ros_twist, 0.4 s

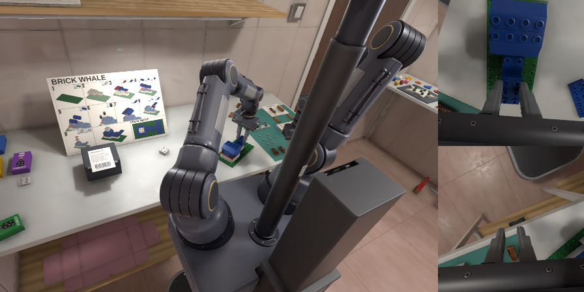R 231 -330 922, 0 0 -100, 32 95 0, 17. L 426 -224 870, 0 0 -100, 90 44 0, 25. Base. Camera -280 375 1551, 64 -44 -63, -47 -87 13

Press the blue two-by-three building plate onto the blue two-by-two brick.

right_twist: {linear: {x: 0.000, y: 0.000, z: 0.000}, angular: {x: 0.00, y: 0.00, z: 0.00}}
right_gripper: {position: 0.017}
left_twist: {linear: {x: 0.001, y: 0.000, z: 0.012}, angular: {x: 0.00, y: 0.00, z: 0.00}}
left_gripper: {position: 0.040}
cmd_vel: {linear: {x: 0.000, y: 0.000}, angular: {z: 0.000}}
